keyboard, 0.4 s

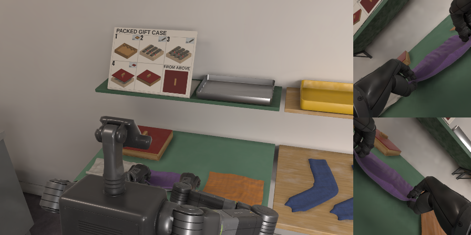R 2 1006 1113, 13 91 40, 17 -42 89, 5, tips 15 36 123, 21 54 127, 4 57 125, -13 57 123, -29 59 111. L -183 1006 1174, 13 91 40, -38 42 -83, 6, tips 16 -37 123, 21 -58 125, 4 -59 125, -13 -57 122, -29 -58 111. Base. Camera 1788, -2 50 86, 100 5 0

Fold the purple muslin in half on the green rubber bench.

R> a1 r4 s3 e1 z40 thumb 0 -8 0 index -2 7 -1 middle 0 10 0 ring 1 2 -2 little 0 9 -1 L> a1 r4 s3 z37 thumb -1 6 0 index 0 -5 0 middle -1 -7 0 ring 2 -2 -2 little 2 -7 -1
